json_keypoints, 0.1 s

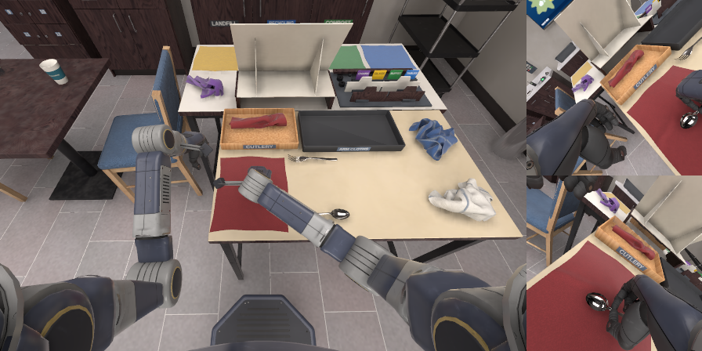R 513 30 14, 0 0 -100, 100 -4 0, 0, tips 18 38 107, 19 51 108, 7 45 64, -10 42 57, -22 41 52. L 553 199 128, 0 -1 -100, -98 20 0, 37, tips 15 -21 125, 21 -73 125, 4 -73 125, -13 -73 122, -27 -76 109. Base. Head 0 56. Camera 105 1 707, 56 0 -83, 0 -100 0
{"right": {"points": [512.9, 30.4, 134.0, 503.1, 30.9, 14.0, 523.1, 30.1, 14.0], "thumb": [17.6, 38.2, 106.8], "index": [19.1, 51.5, 108.2], "middle": [6.6, 44.6, 64.4], "ring": [-10.5, 42.5, 57.0], "little": [-22.0, 40.9, 51.8]}, "left": {"points": [553.1, 200.1, 248.1, 524.9, 205.1, 128.1, 580.9, 193.8, 128.1], "thumb": [14.9, -21.0, 124.6], "index": [21.0, -73.3, 125.2], "middle": [3.9, -72.9, 125.4], "ring": [-12.7, -73.4, 121.8], "little": [-27.3, -75.8, 109.3]}, "base": [0.0, 0.0, 0.000], "head": [0.000, 0.979]}

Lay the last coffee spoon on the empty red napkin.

{"right": {"points": [512.7, 30.5, 128.9, 502.9, 31.0, 8.8, 522.9, 30.3, 8.9], "thumb": [18.7, 42.8, 104.4], "index": [19.6, 49.3, 107.1], "middle": [6.6, 44.7, 64.3], "ring": [-10.7, 42.7, 56.9], "little": [-21.7, 40.8, 51.7]}, "left": {"points": [553.2, 199.9, 248.2, 525.0, 205.0, 128.2, 581.0, 193.6, 128.2], "thumb": [15.0, -20.9, 124.6], "index": [21.0, -72.5, 125.2], "middle": [3.8, -73.3, 125.5], "ring": [-12.7, -73.7, 121.8], "little": [-27.4, -75.9, 109.3]}}
